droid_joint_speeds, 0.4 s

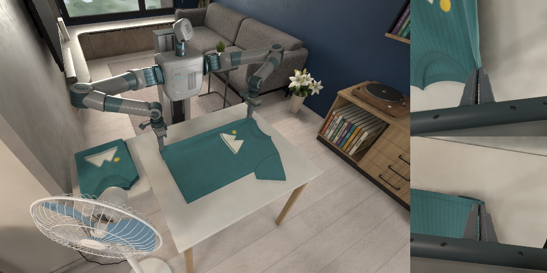R joints 118 61 -122 134 -88 75 -21, 448 -309 54, 5 0 -100, -100 0 -5, 5. L joints 117 65 -120 134 91 -77 -23, 446 326 56, 6 0 -100, -100 0 -6, 4. Torso joints 526. Base. Camera 1298 -513 968, -62 36 -70, 47 88 3

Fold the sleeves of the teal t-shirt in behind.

[-0.07, 0.04, -0.06, 0.12, -0.15, -0.04, 0.11, 0.97, -0.08, 0.05, -0.04, 0.12, -0.16, 0.03, 0.11, 0.98, 0.000, 0.000, 0.000, 0.000]
